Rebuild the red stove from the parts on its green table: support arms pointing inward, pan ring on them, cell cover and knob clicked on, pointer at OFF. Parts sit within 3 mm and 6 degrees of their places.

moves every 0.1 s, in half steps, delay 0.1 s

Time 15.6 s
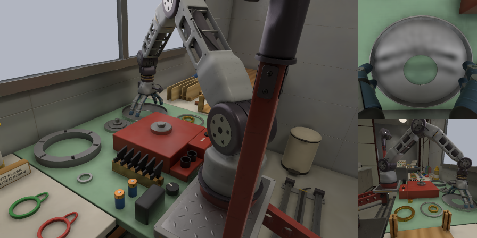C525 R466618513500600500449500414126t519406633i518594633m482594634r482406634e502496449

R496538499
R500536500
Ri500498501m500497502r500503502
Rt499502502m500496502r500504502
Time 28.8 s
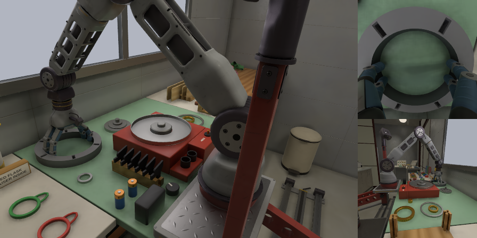C525 R410618425500600498449498414126t518426640i518568649m482568649r482424646e472487403

R500494500t501455465i500559445m500561443r500450452
R500482500502500501500t502454463i500560442m500561441r500448446
R500468500t502454463m500561442
R500452500t502453462r500447445
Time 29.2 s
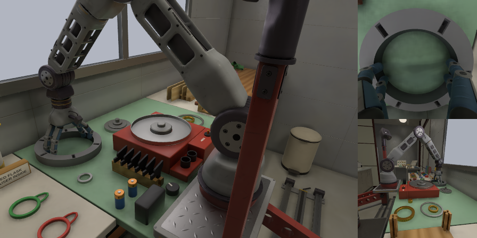C525 R410616425500600500449500414126t517425638i518569649m482568649r482425646e472486402

R502440501t503452461
R516430504t503451460
R535432506t503451459i500560442r500447445
R557444510t503451459
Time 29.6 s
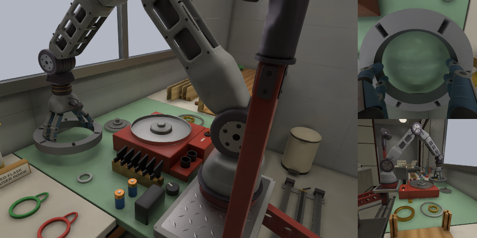C525 R412603425499600500449500414126t517424639i518569649m482568649r482425646e479480400

R571458515t504451458r500447445
R577466515499502498500t504451458
R580472516t504451458r500447445
R582478516t505451458
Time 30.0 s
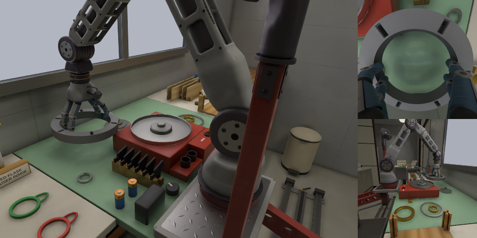C525 R428595428500600499448499414126t517424639i518569649m482568649r482425646e492471399

R584480515t505451458
R584482515t505451458
R582482518t505451458
R582486518t506451458r500447445
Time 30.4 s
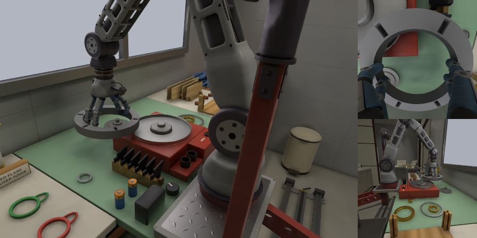C525 R448591433500600499448499415126t517424639i518569649m482568649r482424646e508464397

R584488517t506451458
R584488515t506451458r500447445
R584490515
R584492517499502498500t507451458r500447445
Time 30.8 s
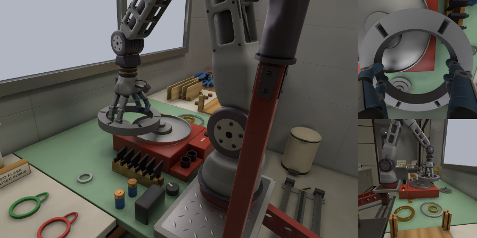C525 R466590436499600499448499414126t517424639i518569649m482568649r482424646e519460395

R584494517t507451458
R582498516t507451458
R577504515r500447445
R560512514t508451458
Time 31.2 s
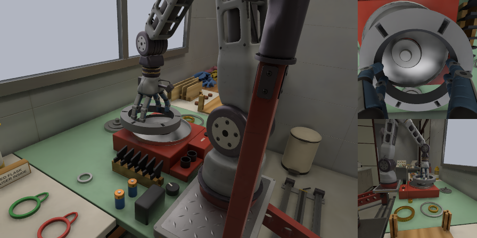C525 R484590440500600499448499415126t517424639i518569649m482568649r482424646e528458393

R540518509t508451458r500447445
R520514505t508451458
Rr500447445
Rt509451458
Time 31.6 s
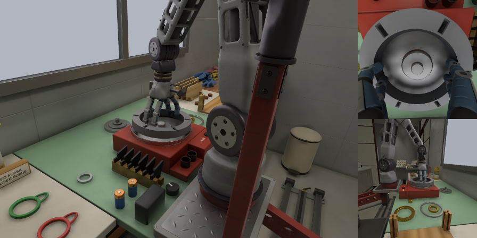C525 R490594441500600499447499415126t517424639i518569649m482568649r482424646e528458394

Rr500447445
Rt509451458
Rr500447445
Rt510451458
Rr500447445
hold
Rt510451458r500447445
hold
R499496498t511451458
R499496496504502499500r500447445
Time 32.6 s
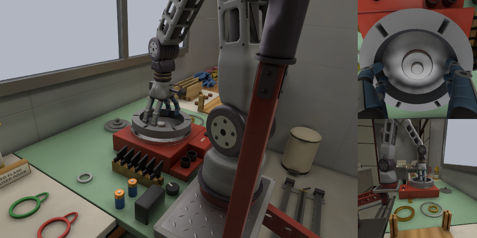C525 R490594441500600499447499415126t518424639i518569649m482568649r482424646e528458394

R496498495506502498500
R497506497t511452457i500560442r500447445
R499514498t512452457
R499520498t512452457
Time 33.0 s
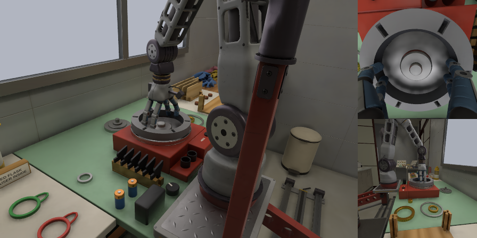C525 R489595440501600501447502415126t518425639i518569649m482568649r482425646e527458394

R496520495t512452457
R497512497t512452457
R499502498t512452458
Rt512452458
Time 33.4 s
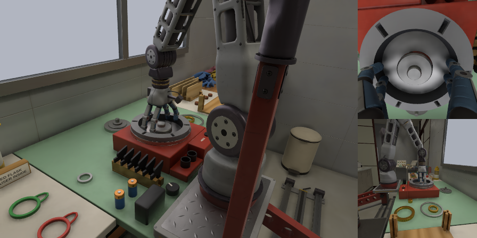C525 R489599439502600501447502415126t518425639i518569649m482568649r482425646e524459397

Rt513452457m500560442
Rt513452457
Rt505472487i500517491m500517492r500489494
Rt502483496i500503496m500504496r500503499
R500502500502500501500t501489499i500497497m500501497r500510500
Rt500495501i500501498m500501498
Rt499500502i500499498m500500498
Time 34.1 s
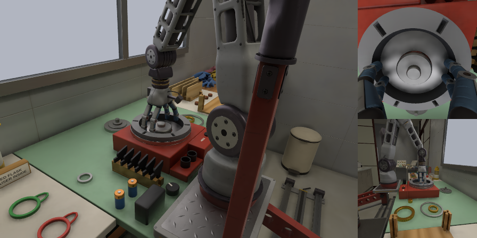C525 R489599439501600501447502415126t519421642i518564647m482563648r482430646e525459397

Rt500504504r500504501
Rt500507503i500500499
Rt500510502
Rt500508501m500501500r500501500
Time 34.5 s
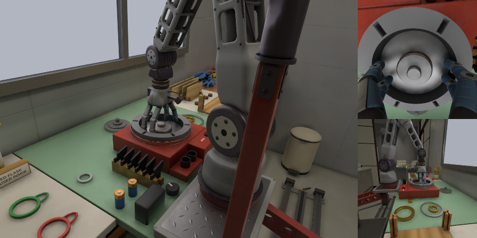C525 R489599439501600501447502415121t519426646i518563646m482563646r482435647e525459397

Rt500507500
Rt500503501i500498501m500499501r500501501
Rt500504501i500494501m500494501r500506501
Rt500503501
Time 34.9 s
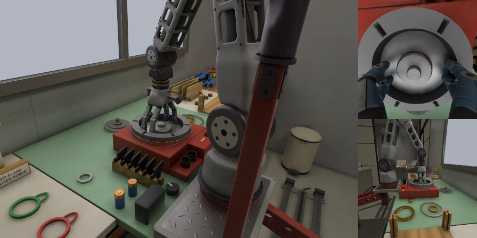C525 R489599439501600502447502415113t519434647i518563647m482563647r482436647e525459397

Ri500495501
Rt500501499i500504499m500505499r500496499
Ri500505499
Rm500505499
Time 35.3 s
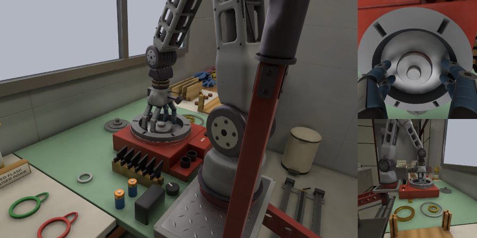C525 R489599439501600502447502415108t519437647i518561647m482561647r482438647e525459397

R504500505
R509500516
R512500521
R511500516
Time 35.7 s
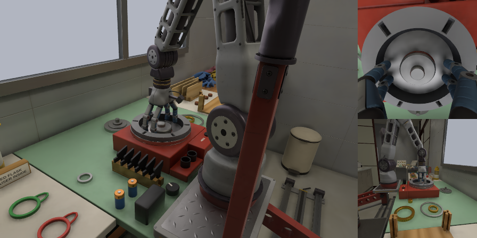C525 R490599442501600502447502415110t519437646i518563646m482563646r482437647e525459397

R504500507
R501500504
R498500499
R493500490t500499500r500497499
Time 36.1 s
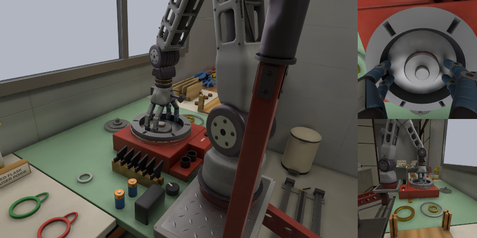C525 R491599443501600502447502415110t519437646i518563646m482563646r482438647e525460398

R492500486
R495500491r500499500
hold
Rr500501500
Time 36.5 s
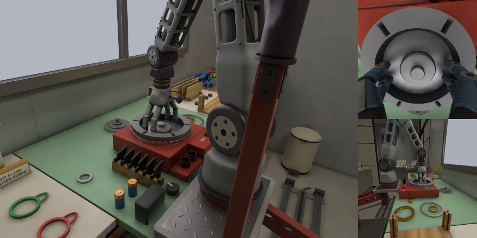C525 R490599441501600502447502415111t519436646i518563646m482563646r482436647e525459397

Rr500501500
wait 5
Rt500498500i500503500m500503500r500497500
Rt500495500i500507500m500506500r500494500
Rt500492500i500510500m500509500r500491500
Rt500490499i500510499m500510499r500490499
hold
Ri500505499m500507498
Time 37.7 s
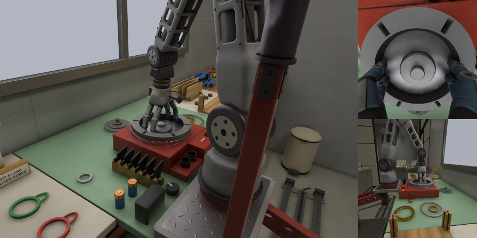C525 R490599441501600502447502415126t519427646i518572647m482570647r482428647e525459397

Ri500506498m500508497r500495498
Rt500496498i500507498m500509497r500494498
Rt500495498i500508497m500510496r500493497
Rt500494498m500511496r500492497
Rt500493497i500509496m500512495r500491496
Ri500510496m500513495r500490496
Rt500492496i500511495m500514494r500490495
Rm500515493r500489495
Rt500491496i500512494m500516492r500488494
Ri500513494m500517492r500487494
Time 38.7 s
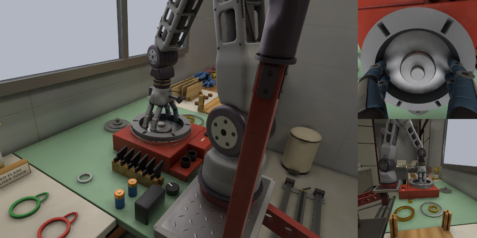C525 R490599441501600502447502415126t518428646i518572647m482571648r482428647e525459397

Rt500492497i500514494m500518491r500486494
Ri500515493m500519491
Rt500493497m500519490r500485493
Ri500516492m500520489r500484492
Rm500521489r500483492
Rt500493497i500517491m500522488r500482491
Rt500494498i500517491r500481491
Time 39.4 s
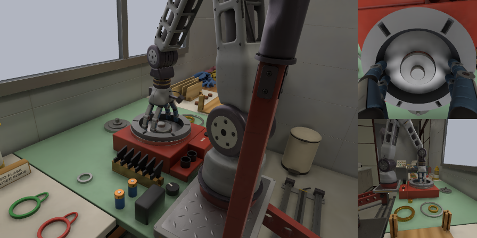C525 R490599441502600502447503415126t518428646i518573647m482571647r482429647e525459397

Ri500518491m500523488r500480490
Ri500518491m500523488r500478490
Rt500494498i500518490m500524487r500477488
Ri500518490m500524487r500476487
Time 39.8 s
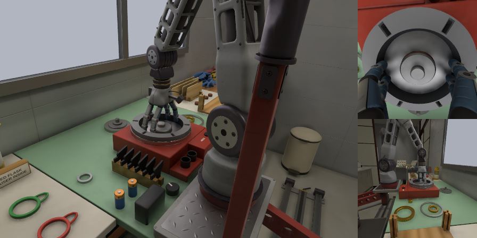C525 R490599441502600502447503415126t518429647i518574647m482573646r482430648e525459397

Rt501494498i500519490m500525487r500475486
Rt501494498r500474485
Rt501494498m500525486r500472485
Rr500470484
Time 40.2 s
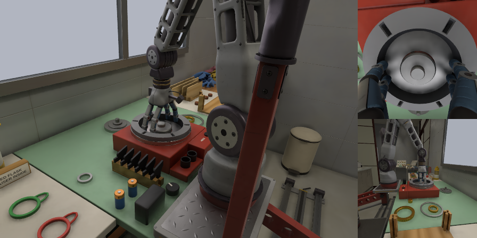C525 R490599441502600503447503415126t518430647i518575646m482574647r482431648e525459397

Ri500519490m500525485r500469484
Rr500468483
Rm500526484r500467481
Rr500466479
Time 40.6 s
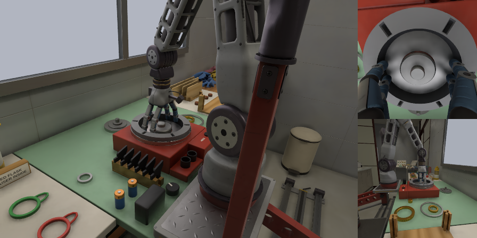C525 R490599441502600503447503415126t518430647i518575646m482574647r482431649e525459397

Ri500520489r500465478
Rt502494498m500527484r500464478
Rm500527483r500463477
Ri500520488m500528483r500462476
Rr500461475
Ri500521488m500529483r500460474
Rm500529482r500459473
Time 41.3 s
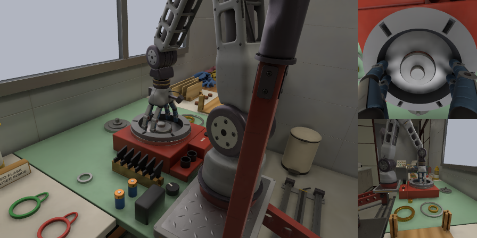C525 R490599441502600503447503415126t519430647i518574646m482574647r482431648e525459397

Rr500458472
Ri500522488m500530481r500457471
R500500500t501494498m500531481
Rm500531480
Rt501494498i500523487m500532480
Ri500524487m500532479
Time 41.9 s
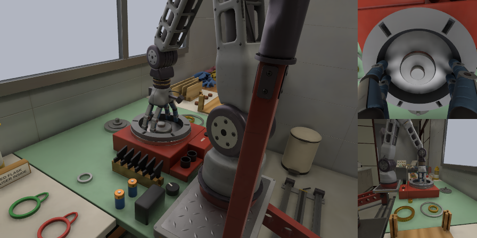C525 R490599441502600502447503415126t519430647i518574646m482573647r482430649e525459397

Rm500533479r500459471
Ri500524486m500533478
Rt500493497i500524485m500533477r500459471
R499500498498498501500i500525485m500534477r500460471
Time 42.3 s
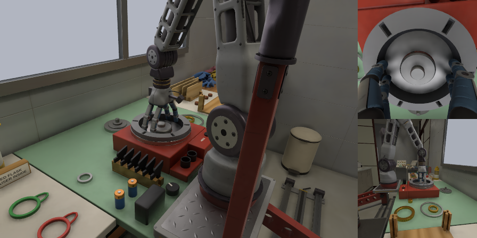C525 R490599441502600503447503415126t519430647i518574647m482573647r482430650e525459397

R498500499498496501500i500525485r500461472
Rm500535477r500462473
Ri500526485m500535477r500463474
R499500498497498503500r500464475
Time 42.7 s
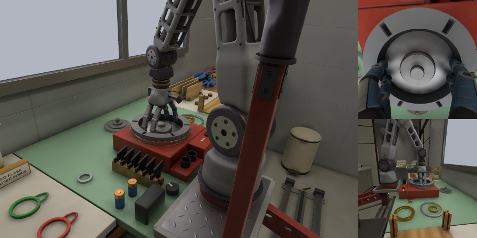C525 R490599441502600503448504415126t519430647i518574646m482573646r482431650e525459397

Ri500526484m500536476r500465476
Rr500467477
R500502500t500492498r500468478
R500502500496500501500r500470479
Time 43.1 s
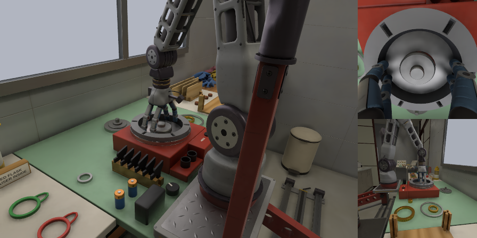C525 R490599441502600503449504414126t518432648i518576646m482575646r482432651e525459397

Ri500525484m500535476r500472480
Rr500474481
Rt501489496
Rt502488495m500532476r500471485
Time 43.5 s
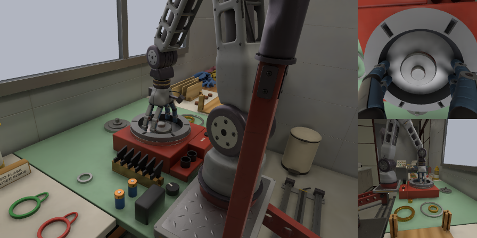C525 R490599441502600502449503414126t518433649i518577645m482577646r482434645e525459397

Ri500523486r500469486
Rt502487495i500523486m500532476r500467485
Rt502487495i500523486m500533477r500466485
Rt502487495r500465484
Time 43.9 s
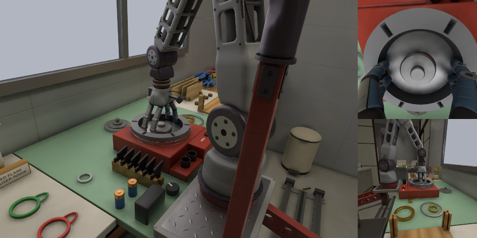C525 R490599441502600502449503414126t518432648i518576645m482576645r482432646e525459397

Rt502487495r500464482
Rr500463480
Rt502488496i500522487m500531480r500468483
Rt501499498i500505498m500507497r500493496
Rt500501499i500497501m500497500r500499498
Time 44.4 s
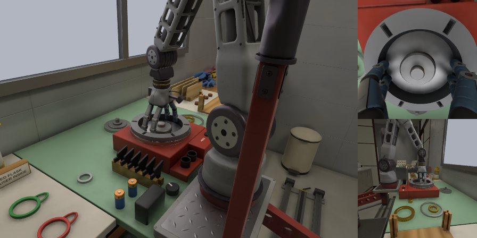C525 R490599441502600503449503414126t518432648i518576645m482575646r482432648e525459397

Ri500492501m500492500r500501499
Rt500503500m500489500r500504500
Ri500494501m500494500r500505500
Ri500495500m500496500
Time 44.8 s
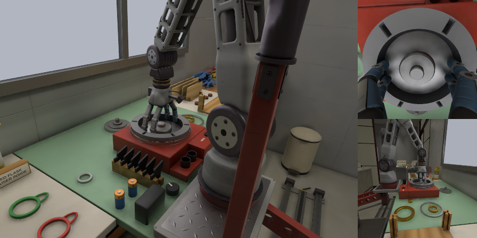C525 R490599441501600502449502414120t518433647i518569646m482568647r482432647e525459397

Rt500501500i500496500
Rt500498500i500498501m500497501r500502501
Rt500502500i500495501m500493501r500506501
Rt500500499i500499500m500499500r500499500
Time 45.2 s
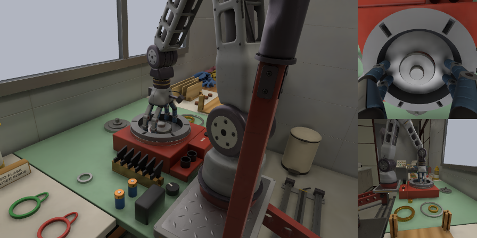C525 R490599441501600501449502414114t518435647i518565647m482563647r482437647e525459397

Rt500502500i500497500m500498500r500502500
Ri500501499m500503499r500497499
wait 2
Ri500501500m500501500
R501500504
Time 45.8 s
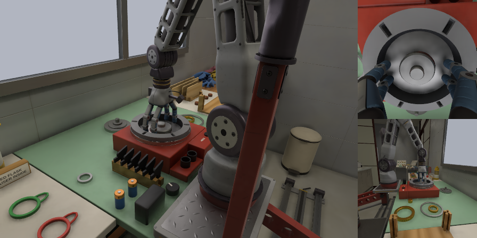C525 R490599441501600501449502414110t518436647i518563647m482563646r482437646e525459397

R502500506
R504500507
R504500507
R504500505
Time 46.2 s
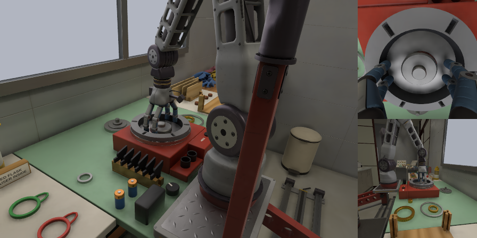C525 R490599442501600501449502414111t518437647i518563647m482563646r482438647e525460398

R504500505r500498500
R503500503
R500500500t500499499r500497500
R496500493
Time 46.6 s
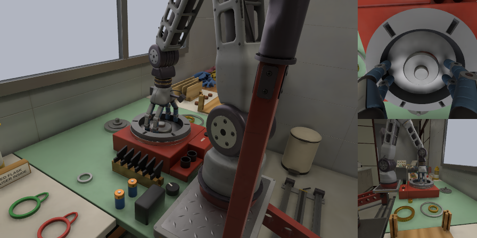C525 R491599443501600501449502414111t518437647i518563647m482563646r482437647e525460398

R492500488
R495500489
Rr500501500
hold
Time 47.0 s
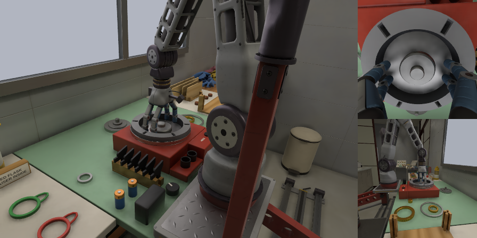C525 R490599441502600501449502414111t518436646i518563647m482563646r482436647e525459397

hold
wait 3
R500482500
R500464500
R500450500
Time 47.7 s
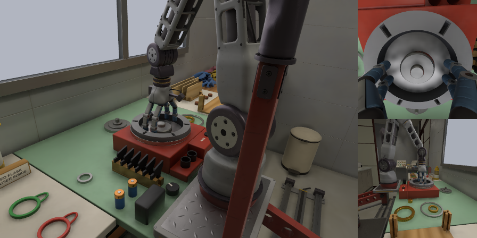C525 R490595441501600501449502414111t518436646i518563647m482563646r482437647e527458394

R500450500
R500466500
hold
hold
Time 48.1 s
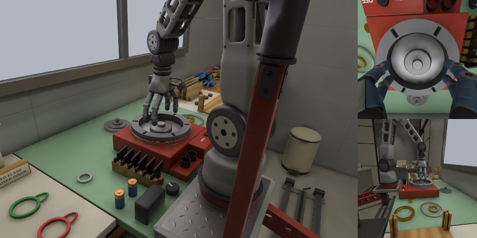C525 R490588441501600501449502414111t518436646i518563647m482563646r482437647e531457389

hold
R472502519t500497501i500504500m500504500r500496500
R442504538
R427506548i500503500m500503500
R421506552t500499500
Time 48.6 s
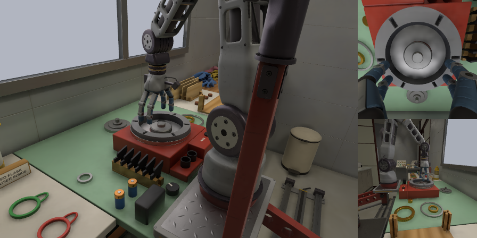C525 R482588446502600501449502414118t518433647i518567647m482567646r482433647e524459397

R418510555499500502500
R420512555
R420514553
R420518553
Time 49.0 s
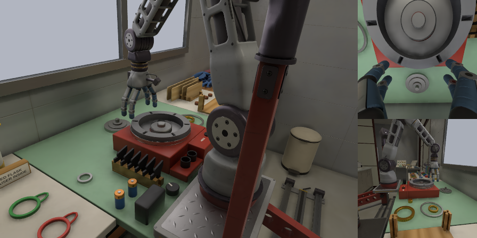C525 R466590456501600500449501414118t518433647i518567647m482567646r482433647e514464406

R421526552
R427534550501498502500
R441546540
R460552526
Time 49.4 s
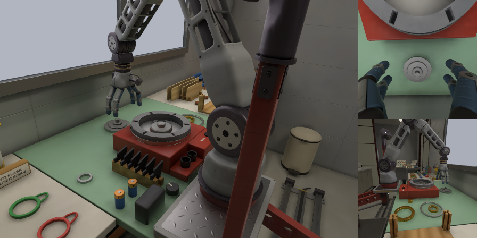C525 R449596468501600500449501414118t518433647i518567647m482567646r482433647e501473417

R479534512
R495512504
R501500502501500502500
hold
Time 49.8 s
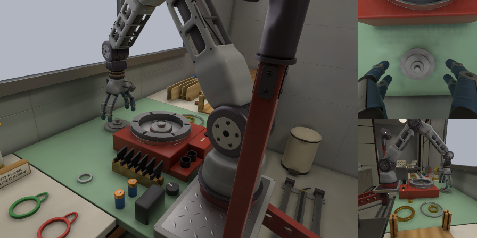C525 R443603471501600500450501414118t518433647i518567647m482567646r482433647e495478422

hold
hold
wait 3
R487522506
R479546512498500501500
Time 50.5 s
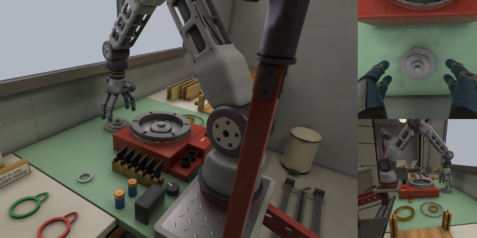C525 R443603471500600500450500414118t518433647i518567647m482567646r482433647e495478422

R482560511
R495558504
R498550501
R500536500
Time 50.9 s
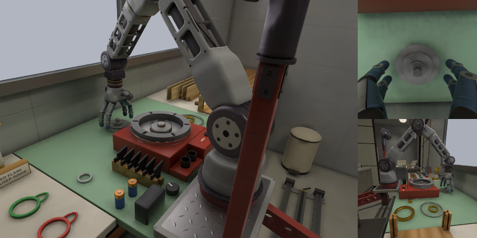C525 R440616473500600499450499414118t518433647i518567647m482567646r482433647e488486428

R500520500
hold
Rr500501500
Ri500499500
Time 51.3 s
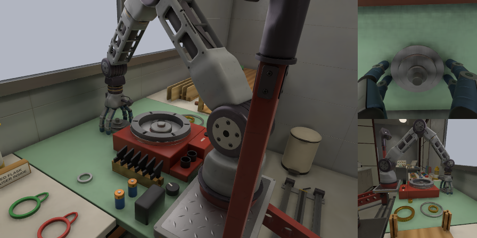C525 R440619473500600500450500414119t519433647i518567646m482567646r482433646e488487429

Rt500502500i500498500m500498500r500502500
R500502500t500506500i500494500m500494500r500505500
R500500500t500509500i500491500m500491500r500508500
Rt500511500i500488500m500488500r500511500
Rt500509500i500494500m500494500r500511500
Rt500507500i500494500m500494500r500506500
Rt500496501i500496501m500496501r500502501
